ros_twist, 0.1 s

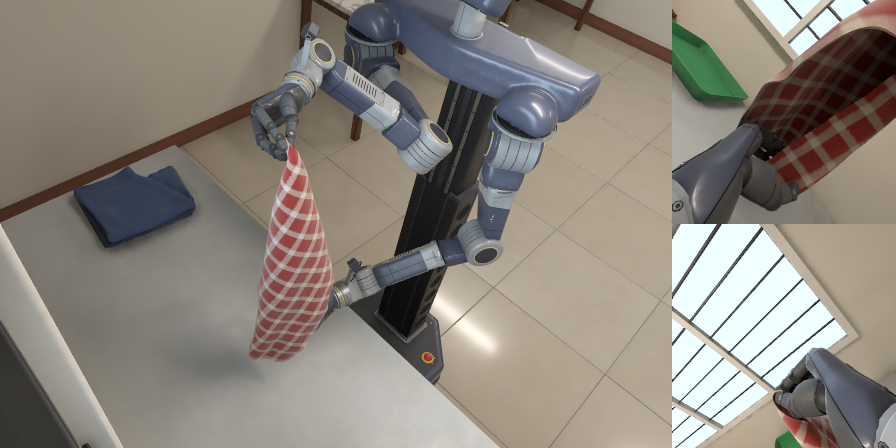R 537 19 721, 40 91 -14, 91 -40 0, 0, tips 13 42 124, 17 51 126, 3 52 125, -12 47 122, -27 49 109. L 529 9 202, 70 -72 -3, -72 -70 1, 35, tips 15 -21 124, 21 -71 125, 4 -72 125, -13 -71 122, -28 -73 109. Base. Camera 990 538 1293, -51 -44 -74, -72 68 10

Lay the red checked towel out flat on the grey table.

right_twist: {linear: {x: 0.000, y: 0.000, z: 0.000}, angular: {x: 0.00, y: 0.00, z: 0.00}}
right_gripper: {position: 0.000}
right_thumb: {thumb_x: 0.000, thumb_y: 0.000, thumb_z: 0.000}
right_index: {index_x: 0.000, index_y: 0.000, index_z: 0.000}
right_middle: {middle_x: 0.000, middle_y: 0.000, middle_z: 0.000}
right_ring: {ring_x: 0.000, ring_y: 0.000, ring_z: 0.000}
right_little: {little_x: 0.000, little_y: 0.000, little_z: 0.000}
left_twist: {linear: {x: 0.000, y: 0.000, z: 0.000}, angular: {x: 0.00, y: 0.00, z: 0.00}}
left_gripper: {position: 0.027}
left_thumb: {thumb_x: 0.000, thumb_y: -0.010, thumb_z: 0.000}
left_index: {index_x: 0.000, index_y: 0.014, index_z: 0.000}
left_middle: {middle_x: 0.000, middle_y: 0.014, middle_z: 0.000}
left_ring: {ring_x: 0.000, ring_y: 0.020, ring_z: 0.000}
left_little: {little_x: 0.000, little_y: 0.014, little_z: 0.000}
cmd_vel: {linear: {x: 0.000, y: 0.000}, angular: {z: 0.00}}
